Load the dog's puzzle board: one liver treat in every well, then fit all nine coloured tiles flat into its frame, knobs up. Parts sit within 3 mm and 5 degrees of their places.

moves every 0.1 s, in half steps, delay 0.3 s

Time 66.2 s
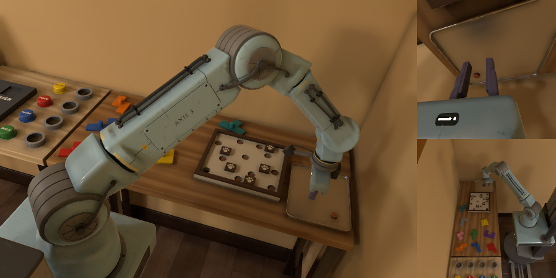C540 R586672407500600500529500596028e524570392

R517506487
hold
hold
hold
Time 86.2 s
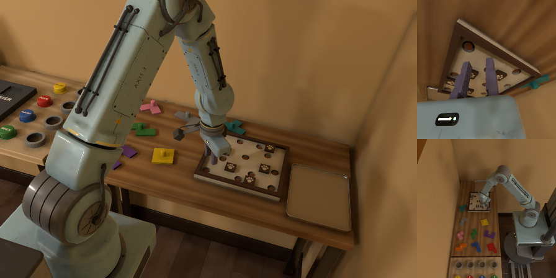C540 R516672436501600499453501588028e487549406

R537502595e519548536
R539502595
R536502598502502499500
R536502594
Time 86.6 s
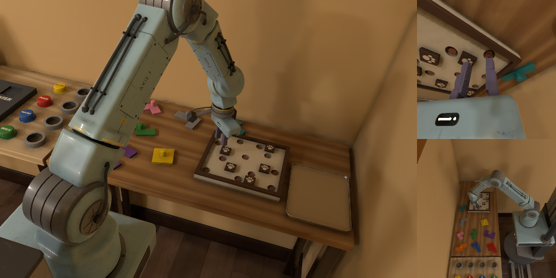C540 R524672457500600499453501588028e488557415

R533502584
R524502560
R515502537
R507500517
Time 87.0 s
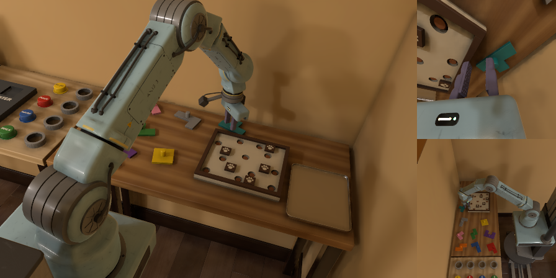C540 R532672477500600500454501589028e491570424

hold
hold
R501510496
R500522492
